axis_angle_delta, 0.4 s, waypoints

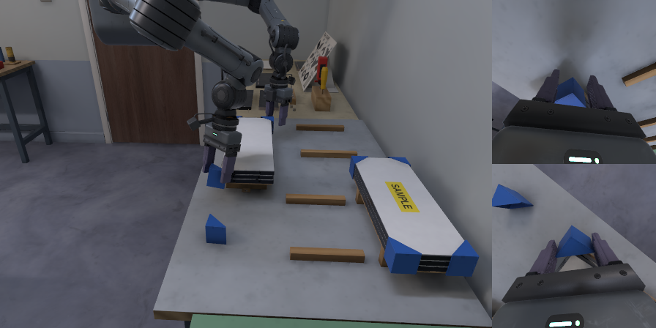R 266 -349 88, -17 -17 -97, -72 70 0, 66. L 430 71 83, -5 -5 -100, 71 -70 0, 54. Base. Camera 389 -1183 554, -5 88 -46, 100 6 0

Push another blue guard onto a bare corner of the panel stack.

right position: 0.7 0.8 -0.5; rotation: 0.74 -0.67 0.00 10.3; gripper: 5.6
left position: 0.0 0.0 0.0
base: 0.0 0.0 0.0
